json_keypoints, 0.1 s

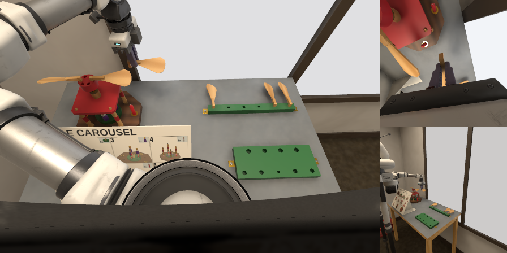R 745 170 233, 1 -3 -100, 99 -16 2, 9. Base. Head -2 60. Camera 236 -2 658, 50 -2 -87, -3 -100 0
{"arm": {"points": [742.8, 172.9, 353.1, 730.4, 171.8, 232.8, 758.9, 167.2, 233.4]}, "base": [0.0, 0.0, 0.000], "head": [-0.033, 1.047]}

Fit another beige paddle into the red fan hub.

{"arm": {"points": [739.3, 204.9, 366.0, 732.9, 199.0, 245.9, 752.2, 204.2, 246.3]}}
